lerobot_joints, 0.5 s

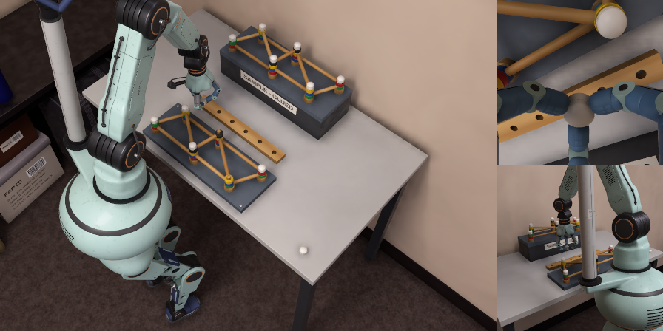R joints -28 17 128 -14 30 -5, 325 164 127, 3 -6 -100, 70 71 -2, 18, tips 0 -18 131, 15 8 132, -15 7 131. Torso joints 288. Base. Camera -190 -947 1576, 29 47 -83, 84 -53 -1
{"j1.pos": -28.3, "j2.pos": 17.4, "j3.pos": 127.7, "j4.pos": -14.5, "j5.pos": 29.7, "j6.pos": -4.7, "grip.pos": 13, "thumb_x.pos": 0.0, "thumb_y.pos": -18.1, "thumb_z.pos": 130.9, "index_x.pos": 14.9, "index_y.pos": 8.2, "index_z.pos": 131.8, "middle_x.pos": -14.9, "middle_y.pos": 7.0, "middle_z.pos": 131.3, "t1.pos": 288.1, "forward.pos": 0.0, "left.pos": 0.0, "turn_left.pos": 0.0}

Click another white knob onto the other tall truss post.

{"j1.pos": -13.3, "j2.pos": 13.1, "j3.pos": 135.6, "j4.pos": -12.1, "j5.pos": 24.8, "j6.pos": -21.4, "grip.pos": 2, "thumb_x.pos": 0.0, "thumb_y.pos": -3.2, "thumb_z.pos": 121.0, "index_x.pos": -8.1, "index_y.pos": -5.9, "index_z.pos": 108.8, "middle_x.pos": 9.2, "middle_y.pos": -4.0, "middle_z.pos": 111.3, "t1.pos": 288.1, "forward.pos": 0.0, "left.pos": -0.1, "turn_left.pos": 0.0}
